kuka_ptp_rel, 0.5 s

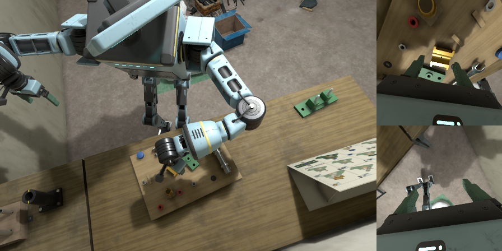R joints 139 77 -80 126 113 -111 54, 353 -356 247, 1 0 -100, 0 -100 0, 110. L joints 118 43 -93 106 88 -87 34, 498 195 63, 0 0 -100, -48 -87 0, 71. Torso joints 383. Base. Camera 705 358 973, -40 -14 -91, -16 98 -8

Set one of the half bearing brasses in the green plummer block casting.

R: PTP_REL {A1 -0.05, A2 0.20, A3 -0.02, A4 0.01, A5 -0.09, A6 0.00, A7 -0.21}
L: PTP_REL {A1 -0.74, A2 -0.80, A3 -0.29, A4 -0.28, A5 -0.75, A6 0.57, A7 -0.14}
L: GRIP(67.6)
